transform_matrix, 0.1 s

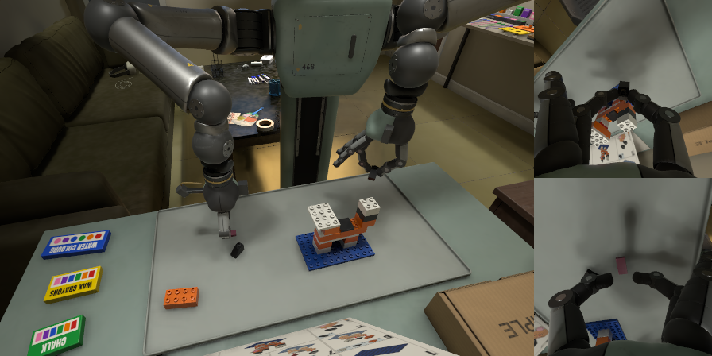R 497 -290 40, 1 0 -100, -100 -5 -1, 25, tips 0 -22 129, 23 102 129, 0 20 131, -23 103 129. L 447 60 157, -2 -5 -100, 50 86 -6, 9, tips 0 14 144, 23 -89 140, 0 -12 146, -23 -82 144. Base. Camera 937 -195 560, -76 1 -65, 4 100 -3
right matrix: 0.048 -0.999 0.007 0.497 -0.999 -0.048 -0.004 -0.290 0.005 -0.007 -1.000 0.040; gripper: 0.025; thumb: 0.000 -0.022 0.129; index: 0.023 0.102 0.129; middle: 0.000 0.020 0.131; ring: -0.023 0.103 0.129
left matrix: -0.865 0.500 -0.022 0.447 0.501 0.864 -0.052 0.060 -0.007 -0.055 -0.998 0.157; gripper: 0.009; thumb: 0.000 0.014 0.144; index: 0.023 -0.089 0.140; middle: 0.000 -0.012 0.146; ring: -0.023 -0.082 0.144
base: 0.000 0.000 0.000

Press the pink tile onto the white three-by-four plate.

right matrix: 0.049 -0.999 0.008 0.497 -0.999 -0.049 -0.004 -0.290 0.004 -0.008 -1.000 0.040; index: 0.023 0.103 0.129; ring: -0.023 0.103 0.128
left matrix: -0.865 0.500 -0.022 0.447 0.501 0.864 -0.052 0.060 -0.007 -0.056 -0.998 0.157; gripper: 0.000; thumb: 0.000 -0.009 0.133; middle: 0.000 0.025 0.122
